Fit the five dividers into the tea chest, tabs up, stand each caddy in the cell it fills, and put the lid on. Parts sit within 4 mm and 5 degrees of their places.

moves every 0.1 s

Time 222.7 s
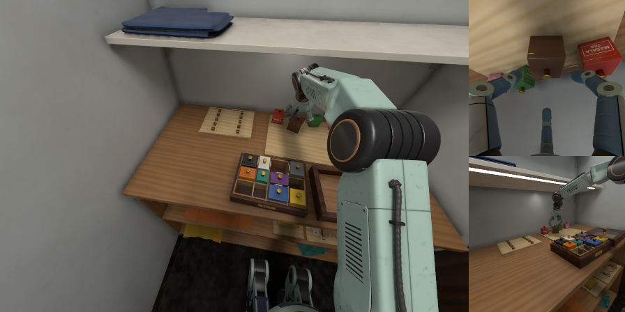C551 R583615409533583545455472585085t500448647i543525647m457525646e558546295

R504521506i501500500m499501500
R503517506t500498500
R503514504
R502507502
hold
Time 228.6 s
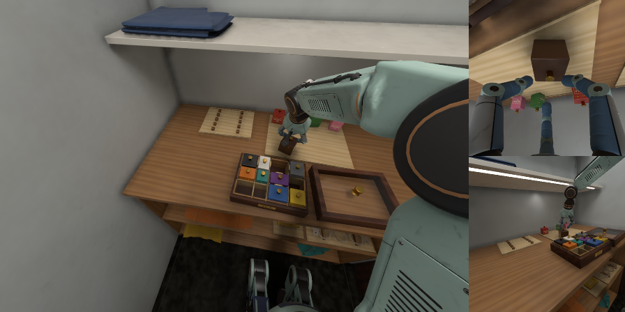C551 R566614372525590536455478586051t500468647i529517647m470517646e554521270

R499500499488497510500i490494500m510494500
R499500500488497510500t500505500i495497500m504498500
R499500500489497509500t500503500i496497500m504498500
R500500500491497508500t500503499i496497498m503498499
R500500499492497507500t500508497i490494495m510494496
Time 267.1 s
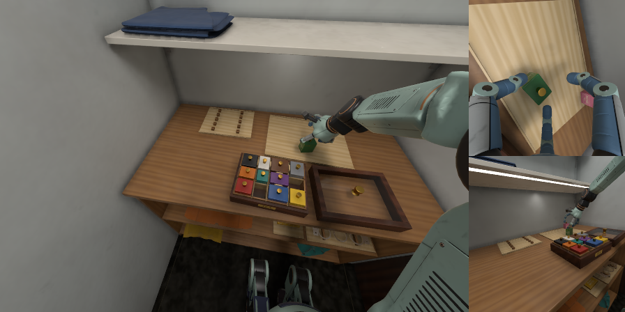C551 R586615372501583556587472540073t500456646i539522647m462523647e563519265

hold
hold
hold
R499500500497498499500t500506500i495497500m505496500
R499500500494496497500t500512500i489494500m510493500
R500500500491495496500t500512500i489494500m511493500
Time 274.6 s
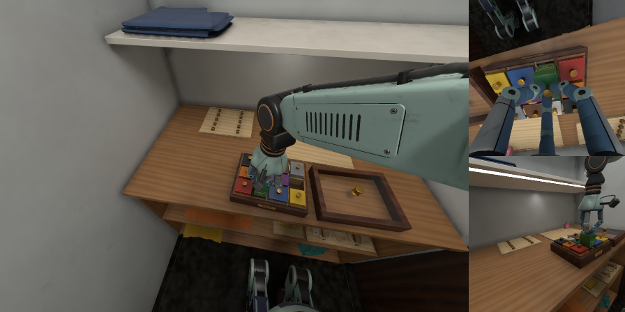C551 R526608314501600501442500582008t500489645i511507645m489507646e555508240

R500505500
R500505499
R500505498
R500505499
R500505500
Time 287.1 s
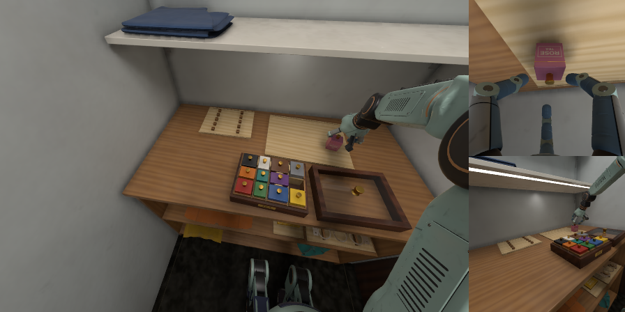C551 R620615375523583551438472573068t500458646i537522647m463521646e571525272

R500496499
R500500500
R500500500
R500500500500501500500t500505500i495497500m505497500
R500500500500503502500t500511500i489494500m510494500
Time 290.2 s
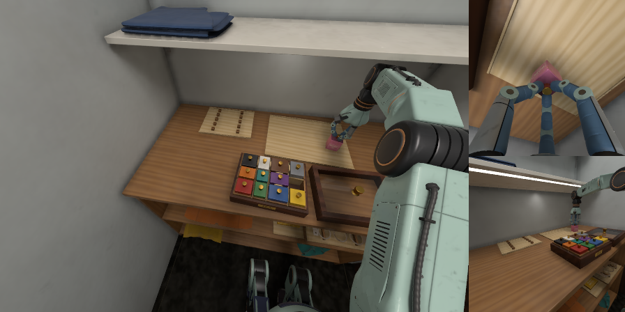C551 R619620374501600502515498599013t500486647i513508647m488507647e582551293

R500503500t500501500i498498499m502499499
Rt500504498i493496496m507496496
Rt500508495i489494493m511494493
R500500499t500511494i486492491m514493491
R499495494502500500500
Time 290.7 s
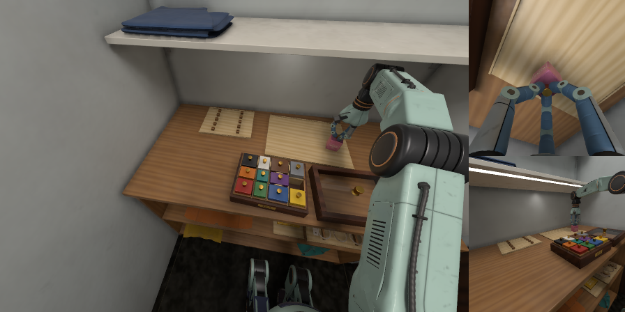C551 R618621374500600500515500599008t500488646i511506646m490505646e583555295

R498490486505500499500i487493493m513494493
R496488473506500499500t500508496i489494494m511494494
R494488461504500499500t500509495i488493493m512494493
R493487453499500500500
R492485449495500501500
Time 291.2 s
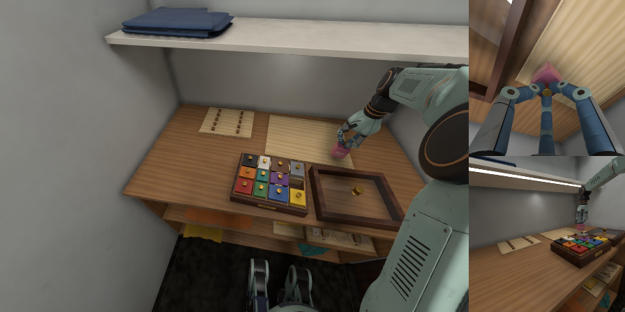C551 R616614356501600506515494599008t500488646i511506646m490505646e577532279

R490482448494500501500
R485479450495500501500
R477478454
R469481460498498500500
R458488470498496500500
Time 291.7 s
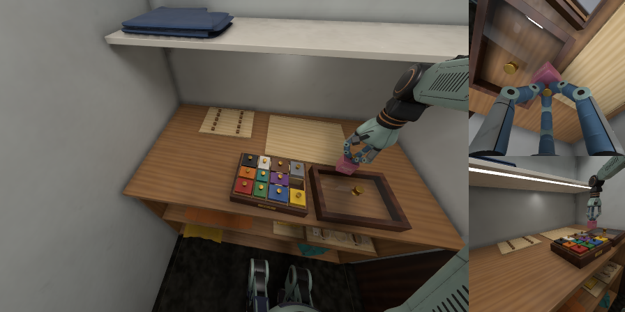C551 R605605333501600501514499599008t500488646i511506646m490505646e566516259

R449495480499495501500
R445498485499494501500
R444499486499494500500
R446499488499494500500
R449500489499494501500
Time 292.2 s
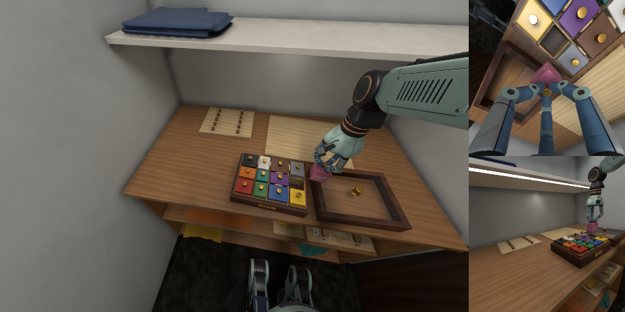C551 R574603324501600500503500600008t500488646i511506646m490505646e557509245

R457500490500495501500
R465500492500496501500
R475501494
R485502497499499501500
R493502499
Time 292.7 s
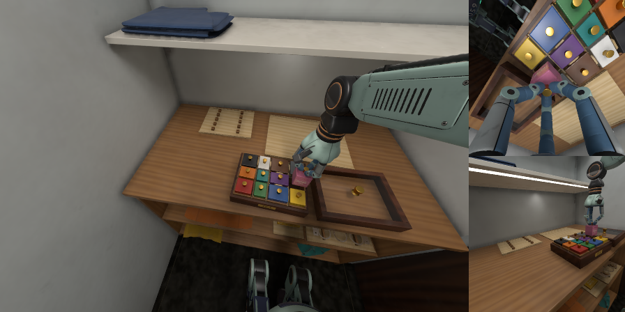C551 R560604321501600500498500600008t500488646i511506646m490505646e556508240

R497502500500499501500
hold
hold
R500499500
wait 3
R499501500500499500500
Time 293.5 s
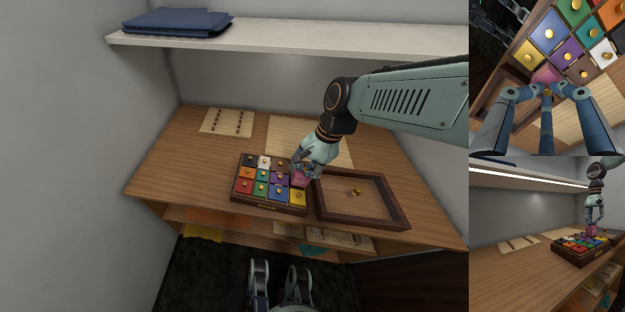C551 R559604321500600500497500600008t500488646i511506646m490505646e556508240

R499502499501497500500
R499503499501496501500
R500504499
R500506500
R500506500
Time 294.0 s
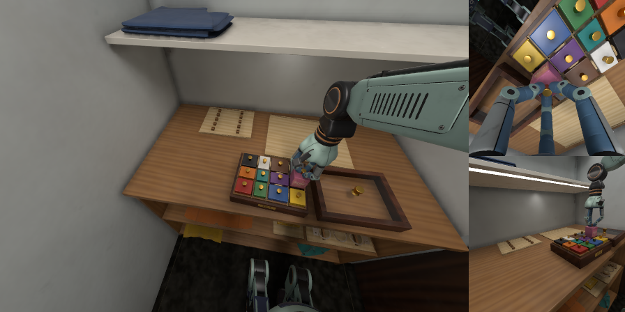C551 R559606320499600501493499600008t500488646i511506646m490505646e556508240

R500506500
R500506500
R501505500
R501504500
R502504499
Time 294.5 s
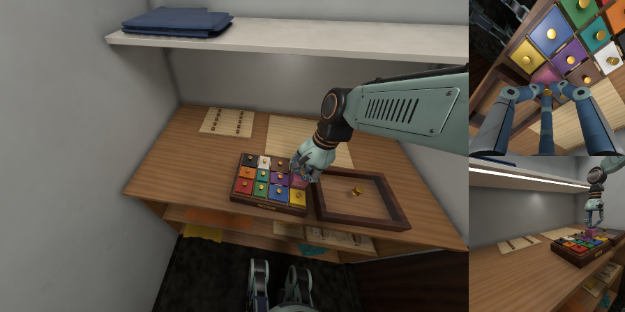C551 R559609320499600501493499600008t500488646i511506646m490505646e556508241

R501505499
R500506500
R500506500
R500505500
R500505500
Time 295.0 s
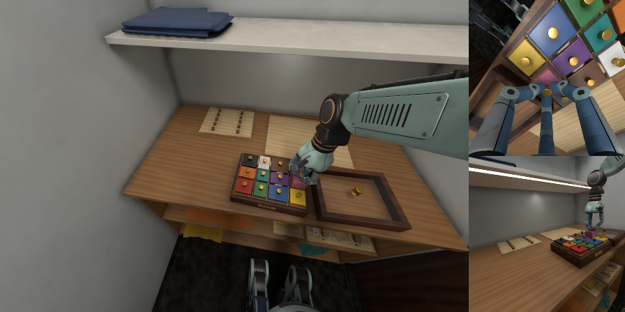C551 R559612320499600501493499600008t500488646i511506646m490505646e556509243

R500505500
R500505500
R500505500
R500505500
R500505500
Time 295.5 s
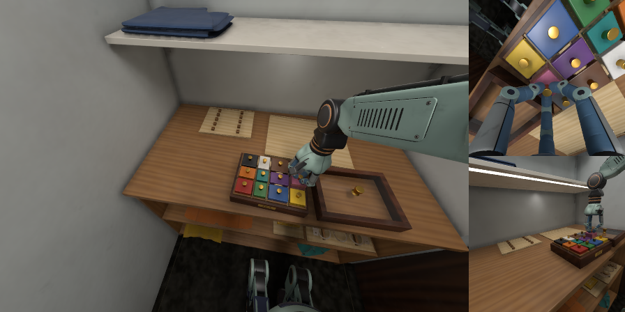C551 R559615320499600501493499600008t500488646i511506646m490505646e556509244

R500505500
R500505500
R500506500
R500506500m513495493
R500505500
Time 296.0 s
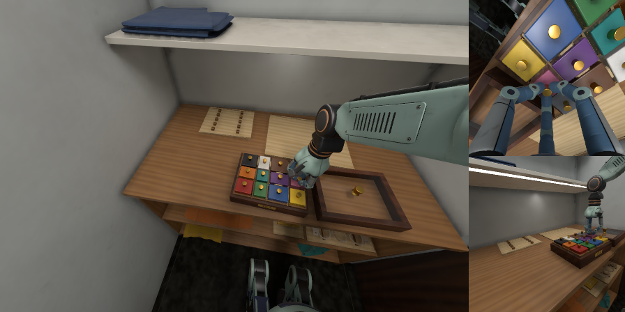C551 R559618320499600501493499600008t500488646i511506646m490505646e556510246

R500505500
R500505500
R500504500
R500502500
hold
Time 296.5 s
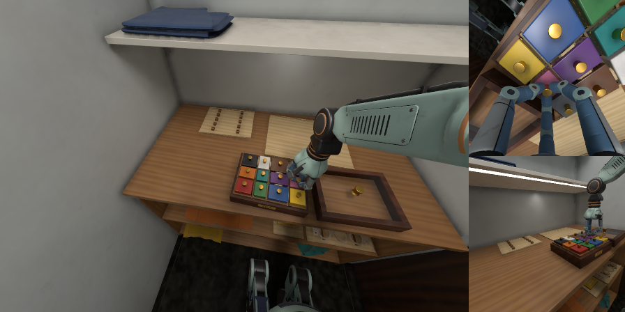C551 R559620320499600501493499600009t500488646i511506646m490506646e556510247

hold
Rt500506497i492495496m508497496
Rt500501499i498499499m502499499
Rt500498500i501501500m499501500
Rt500496500i503502500m497502500
Rt500493500i506504500m494504500
Rt500484500i514508500m486509500
Rt500483501i515509501m484510501
Rt500484501i514508500m485509500
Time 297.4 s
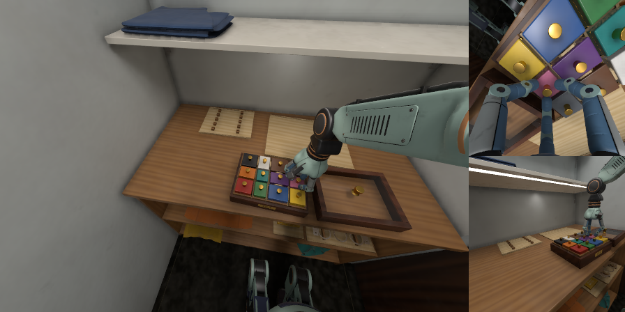C551 R559620320499600501493499600029t500477645i519511646m481511645e556510247

Rt500494501i509505500m489506501
Ri503501500
Rt500500502i497498501m497502501
R500501500i495497501m500500501
Rt500501501m505497500
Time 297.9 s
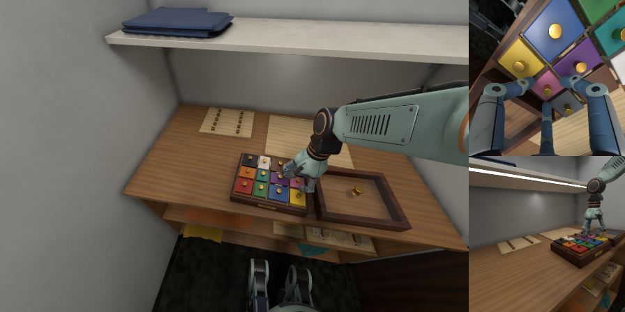C551 R559620320499600501493499600049t500469647i527515647m469518647e556510247

Rm507496500
hold
Rt500501501m505497500
R499499500m505497500
R500490500i499500500m506497499
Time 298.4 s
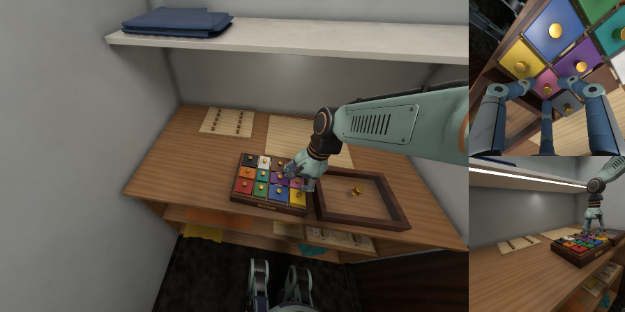C551 R559620320499600501493499600043t500471647i525514647m473515647e556510247

R504484499500501500500t500501500
R517486497500502500500t500501499
R531494496500503500500m500500499
R542501495500505499500m498501500
R548504493500505499500
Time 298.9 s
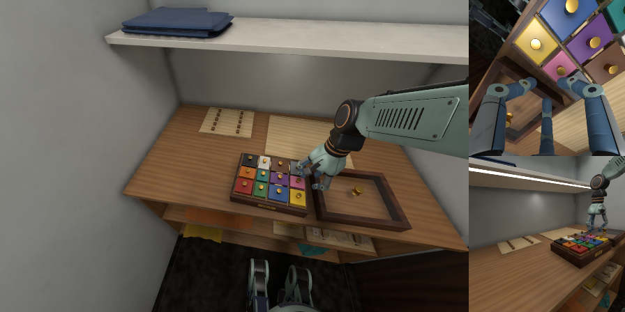C551 R571615319499600501498499600039t500472647i524514647m477513646e557509244

R551503492499505499500
R551501493499506499500
R548501494500505499500
R543501494500504499500
R536501495499504499500
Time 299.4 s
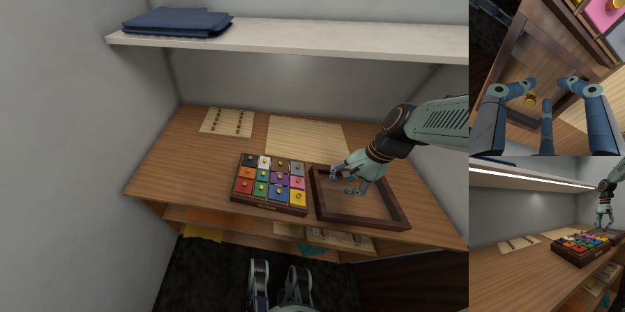C551 R595616315499600501506499600040t500472647i524514647m476514646e561510247

R528502496500503499500
R518505498500502499500
R509506499
R504503500
hold
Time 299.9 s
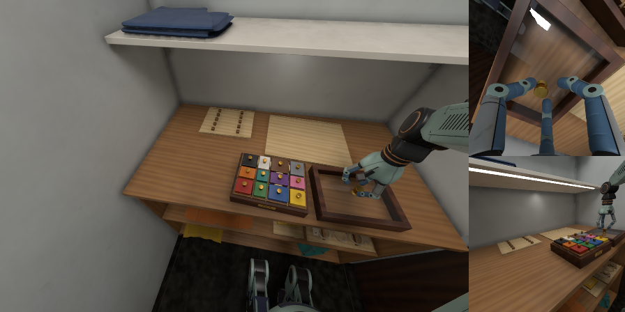C551 R606618313500600500510500599040t500472647i524514647m476514646e564512250

hold
R499500500
hold
hold
R500505499t500502500i498499500m502499500
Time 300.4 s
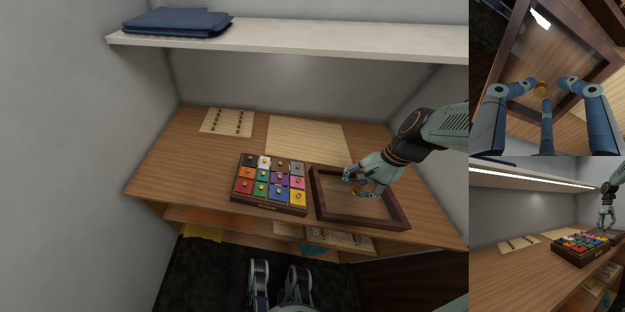C551 R606618313500600500510500599040t500472647i524514647m476514646e563512250

R500510499t500503499i496497498m504498499
R500511499t500501500i499499500m500499500
R499509499m501499500
R499506499m500498501
Rm501497500
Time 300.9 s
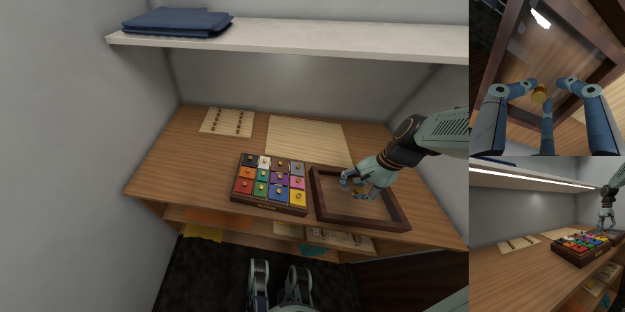C551 R606622313500600500510500599037t500473647i523513647m477515647e564512252

Rt500501500
Rm500497500
hold
Rt500505500i495497500
Rm500499500
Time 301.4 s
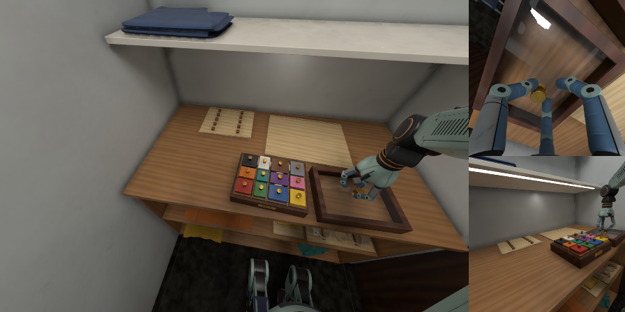C551 R606622313500600500510500599033t500477647i521512647m477513647e564512252

Rt500505500i495497500m500500499
Rt500505500i495497500
Rt500505500i495497500
Rt500503500i495497500
Rt500499500i495497500m499501501
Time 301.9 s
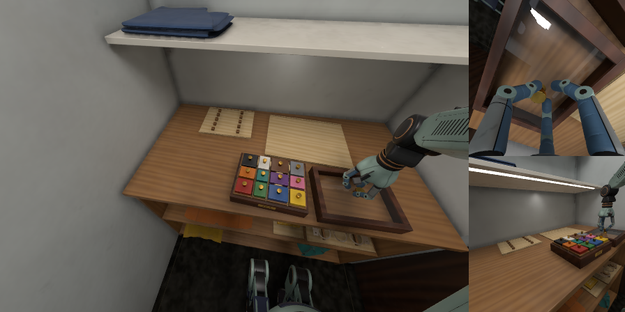C551 R606622313500600500510500599024t500482647i514508647m477513646e564512252

Ri495497500
Ri495497499
Ri495497500
Ri495497500
Ri495497500
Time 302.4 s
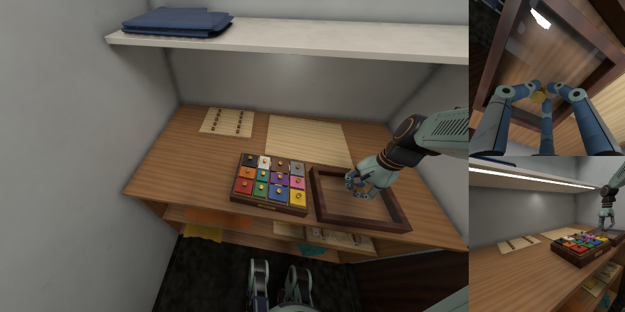C551 R606622313500600500510500599021t500481647i507504647m476514647e564512252

Rt500505498i496498497m506497498
Rt500512495i489494492m514492494
Rt500505500i499500500m505497500
Rt500502501m497500501
Rt500501502
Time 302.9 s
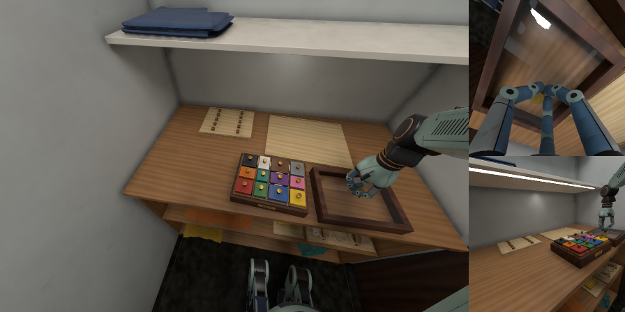C551 R606622313500600500510500599010t500486646i502502646m481512646e564512252

Rt500504501
Rt500505500
R500501500t500506500
Rt500506499
Rt500503499i498497499m503498499
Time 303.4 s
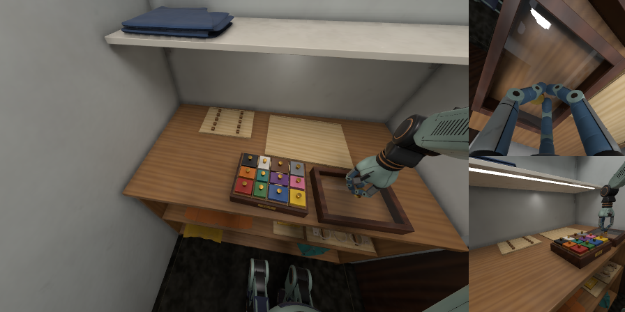C551 R606622313500600500510500599010t500492648i503504647m478513647e564512252

Rt500507496i492493495m509495497
Rt500509495i490492493m512493495
hold
Rm505496498
Rt500509495i492491493m503497498
Rt500510495i490490492m505496498
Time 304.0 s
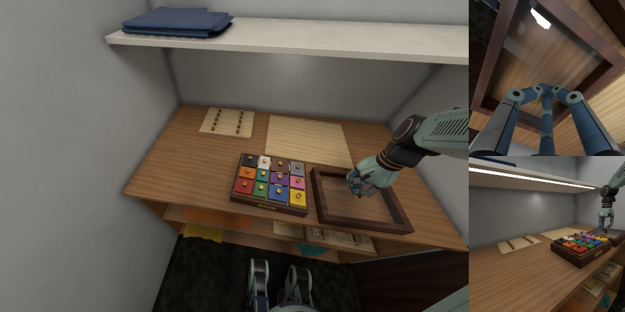C551 R606622313500600500510500599001t500493646i500504646m488507643e564513252

Rt500503500i503498501m498501503
hold
Rm499500503
R500498500t500491499i512503500
R501492499t500481499i520508499m490505500
R503487498500501500500i520508500m490506500
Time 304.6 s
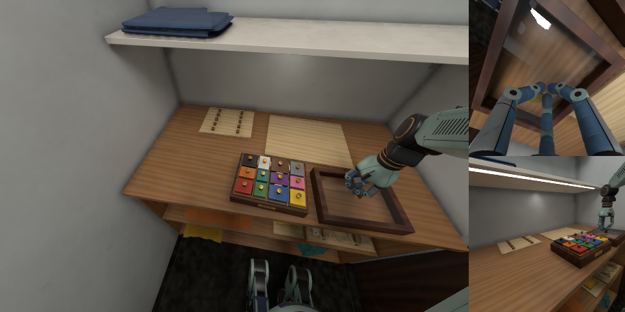C551 R606622313500600500510500599008t500489647i507506647m486508647e564512251

R508488494500504500500t500487500m491505500
R512493491500506500500
R511497491500506500500
R508499494500504500500i501501500
hold
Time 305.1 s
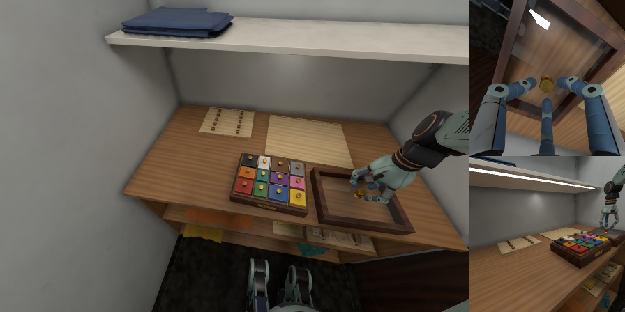C551 R610617309500600500518500598039t500472647i524514647m476514647e564511249

R501500499
hold
hold
hold
R500506501t500502499i498499499m501499499
R501512502t500505498i494496498m506497498
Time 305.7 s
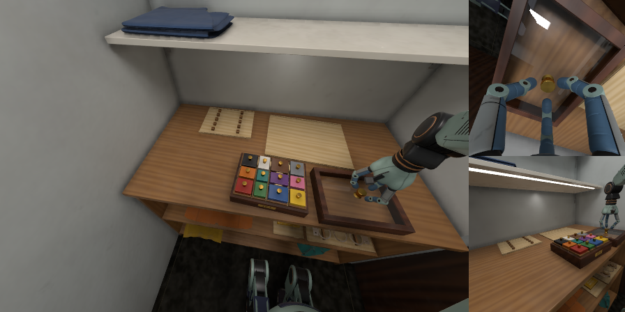C551 R611619309500600500519500598038t500473646i523514646m477513646e564512249

R501512502t500501500i499500500m501500500
R500509501t500504499i495497498m505497498
Rt500499501i502501501m498501501
hold
R500500500
hold
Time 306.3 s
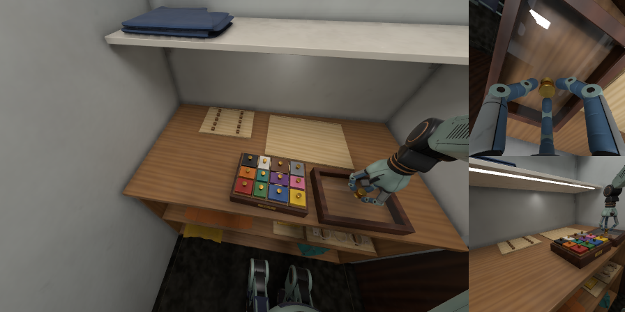C551 R611622309500600500519500598035t500475646i522513647m478513646e565512251

Rt500505500i496498500m503498500
hold
Rt500505500i496497500m504498500
Rt500505500i496497500m504498500
Rt500505500i496497500m504498500
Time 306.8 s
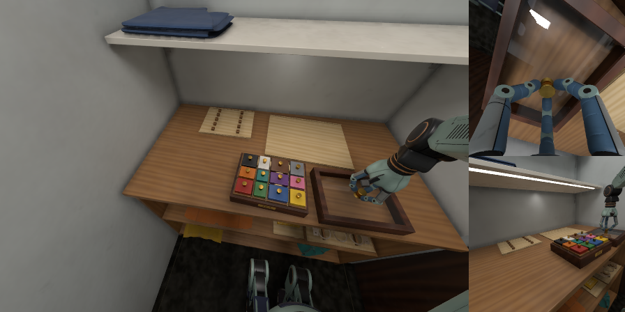C551 R611622309500600500519500598025t500480647i518510647m482511646e565512251

Rt500499500i500500499m504498500
Rt500502499i497499499m501499500
Rt500509496i489494495m508495496
Rt500515494i483490492m514491492
Rt500514494m515491492
Ri484491492m514492492
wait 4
R500496500
R500491500
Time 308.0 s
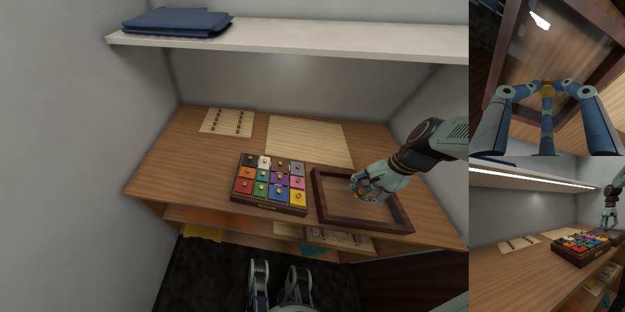C551 R611621309500600500519500598022t500482647i517510647m484510646e565512251

R500484500t500514494i484489491m515491492
R500477500t500515492i482488489m517490490
R500469500t500517492i480487488m519489489
R499464500t500518491i479486487m520488488
R490463502
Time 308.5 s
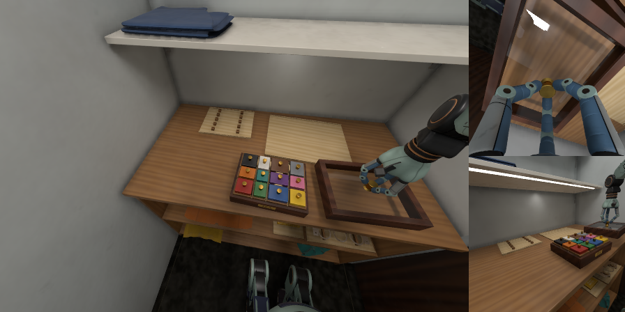C551 R611607309500600500519500598021t500482646i517510647m484510646e562510246

R478467504499501501500
R463478508
R452490511500502500500
R446497512
R446499511500502501500
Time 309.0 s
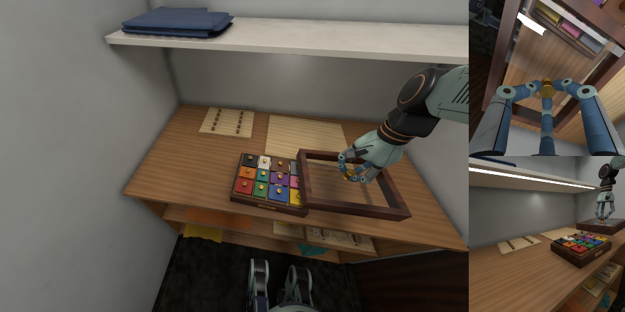C551 R588599315501600500521500598021t500482646i517509647m484510646e556508239

R447500511500502501500
R447500512500502501500
R446500512500502501500
R446500512501502501500
R448499512
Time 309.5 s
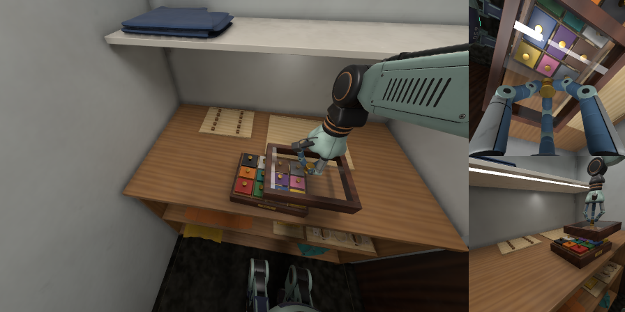C551 R559599321501600500525500597021t500482646i517509647m484510646e556508239

R451499511500501501500
R455499510500502501500
R461500509
R470505507500501501500
R480511505
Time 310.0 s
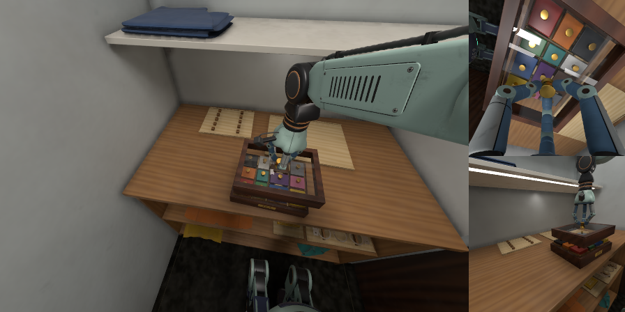C551 R539601326500600500527500596021t500482646i517509647m484510646e554509245

R490512502
R497509500
R500505500
R500502500
hold
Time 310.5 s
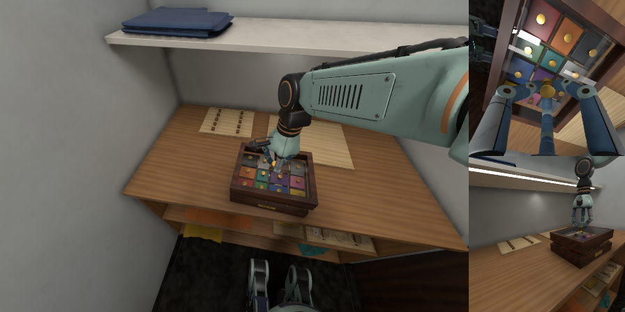C551 R537605327500600500527500596021t500482646i517509647m484510646e553510247

hold
R501499500
hold
R500499500
hold
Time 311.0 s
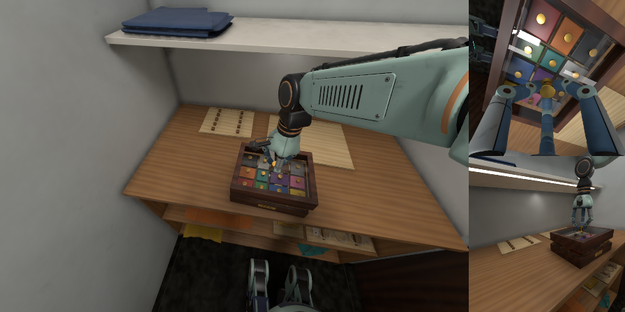C551 R537605327500600500527500596021t500482646i517509647m484510646e553510247

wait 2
R500500500
R500502500500501501500
R500504501
R500504501i478488487m519487488
R500504500
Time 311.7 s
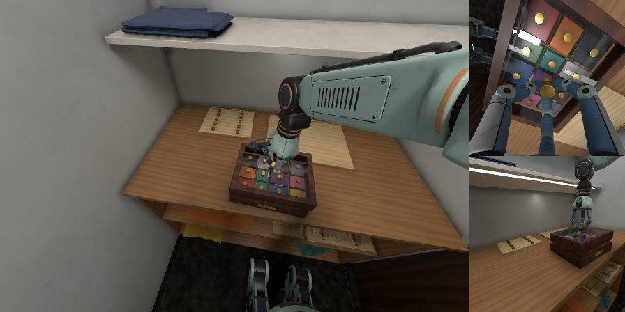C551 R537607327499600500528501596021t500482646i517509647m484510646e553510248

R500504499
R500504499
R500504500
R500504500
R500504500t500517491i480486487
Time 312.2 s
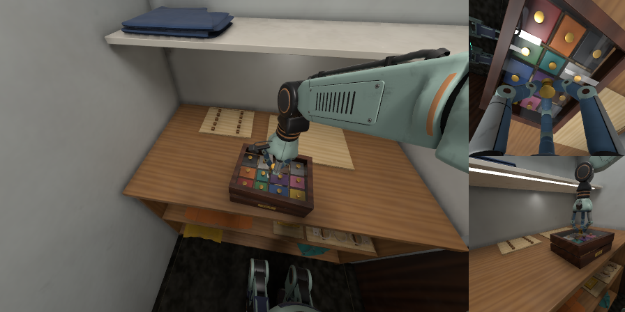C551 R537609327499600500528500596021t500482646i516510646m483509646e553511249

R500499500
hold
hold
Rm521489487
R500499500
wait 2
R500498500500499500500
R500497500500497500500
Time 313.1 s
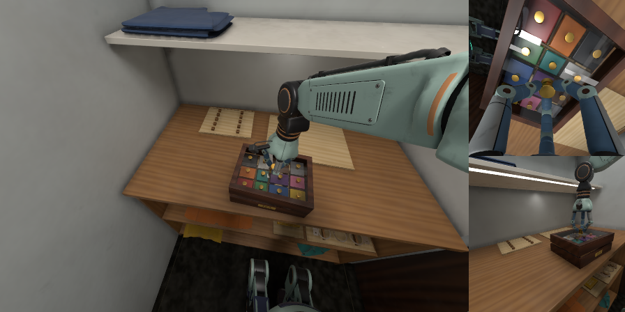C551 R537609327499600500527501596021t500482646i516510646m484509646e553511249

R500496500500497500500
R500496500500497500500
R500499500
R500502500
R500504499
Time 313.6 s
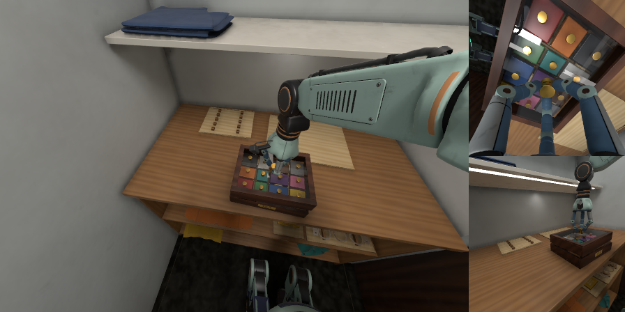C551 R537609327499600500523501597021t500482646i517509646m484510646e553511249

R500504499
R500504500
R500499500
hold
hold
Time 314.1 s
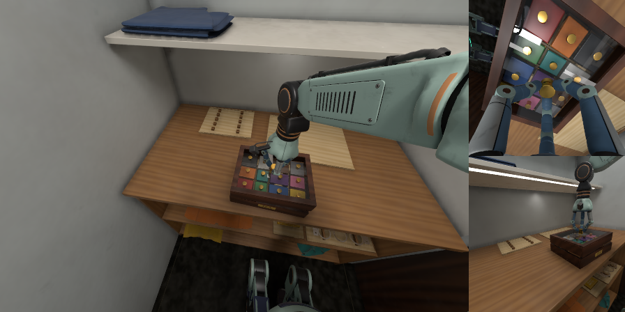C551 R537609327499600500523501597021t500482646i517509646m484509646e553511249

hold
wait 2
R500496500
R500494500
R500494500
R500496500
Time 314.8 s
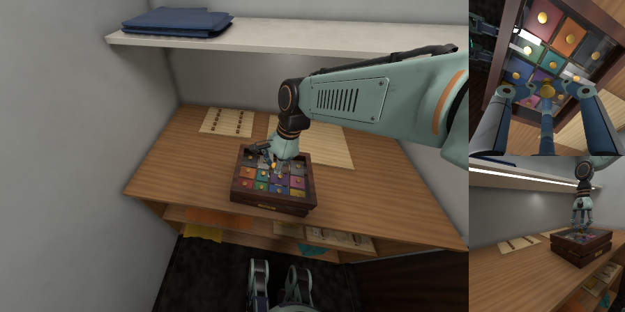C551 R537607327499600500523501597021t500482646i517509646m484509646e553510248

hold
hold
hold
hold
hold
R501499500500501500500
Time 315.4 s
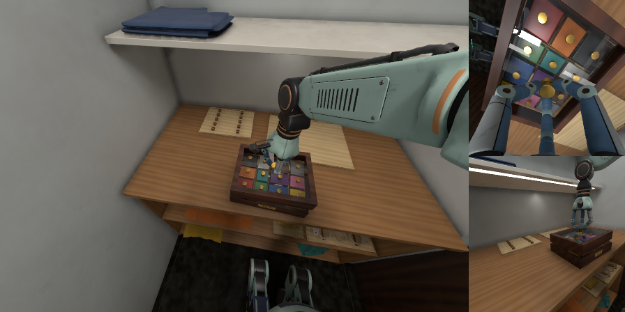C551 R537607327499600500523501597021t500482646i517509646m484509646e553510248

R501499500500502501500
R500500499500503501500
R500500499500503501500
R500501499
R500502500
